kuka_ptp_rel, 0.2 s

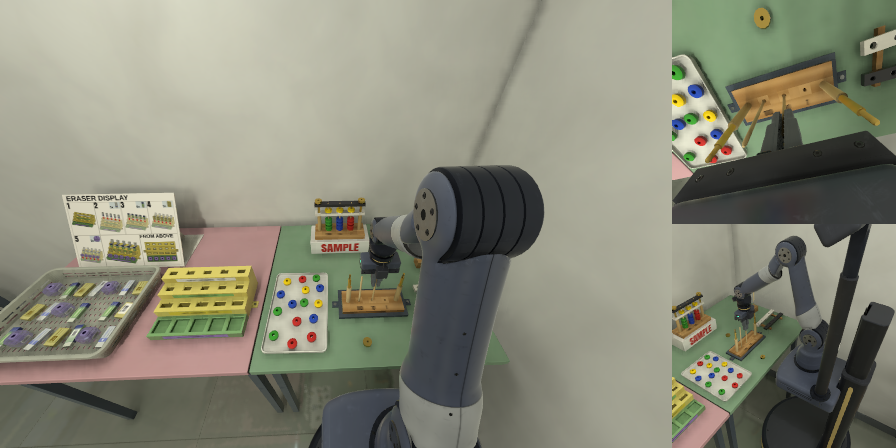R joints -1 29 101 0 50 0, 447 9 129, 0 0 -100, 1 -100 0, 5. Torso joints 504. Base. Camera 26 151 738, 76 -3 -65, -3 -100 0

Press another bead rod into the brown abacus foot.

PTP_REL {A1 0.00, A2 -0.34, A3 -0.13, A4 0.00, A5 0.46, A6 0.01}
GRIP(0.0)
